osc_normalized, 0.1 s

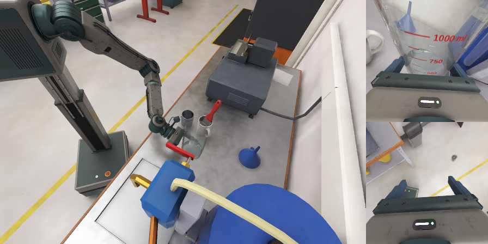R 437 -380 1399, 49 11 -87, 29 -96 4, 110. L 509 639 1010, 65 68 -34, 76 -57 31, 108. Camera 853 444 1719, -57 22 -79, 29 96 6

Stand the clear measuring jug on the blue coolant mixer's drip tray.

[0.000, 0.000, 0.000, 0.000, 0.000, 0.000, -1.00, 0.066, -0.110, -0.011, 0.034, 0.022, -0.063, -0.78]
